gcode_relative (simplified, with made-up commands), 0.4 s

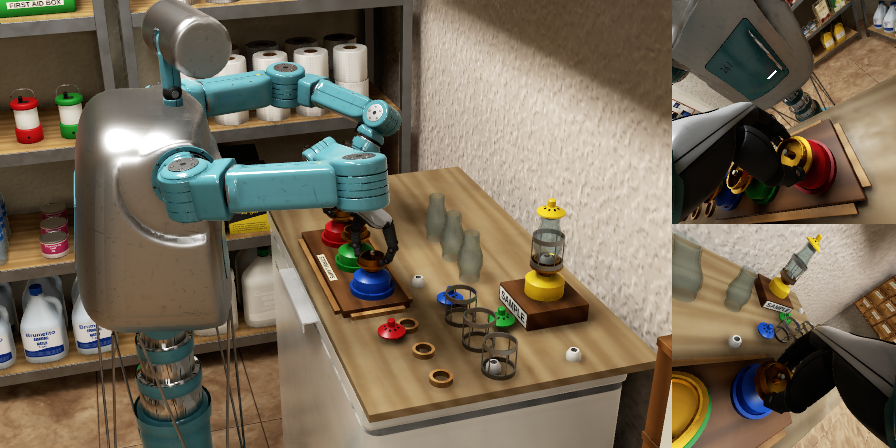R 431 -158 116, 0 -1 -100, 68 -74 1, 45, tips 12 12 124, 21 73 126, 3 72 124. L 425 85 117, -1 0 -100, 95 31 -1, 45, tips 15 -14 125, 21 -74 125, 3 -74 125. Base. Camera -38 -1675 957, 22 87 -44, 97 -26 -2

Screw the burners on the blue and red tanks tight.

T1 G91 G1 X-0.2 Y1.0 Z0.8 A0.2 B0.2 C31.4 S56.1
T1 M100 (thumb) -0.3 -5.3 0.1
T1 M100 (index) 0.0 8.8 0.1
T1 M100 (middle) -0.1 8.0 0.2
T2 G91 G1 X-0.4 Y-1.3 Z0.1 A-0.1 B-0.3 C33.1 S54.6
T2 M100 (thumb) -0.2 5.4 0.1
T2 M100 (index) 0.1 -6.8 0.2
T2 M100 (middle) -0.2 -6.3 0.4
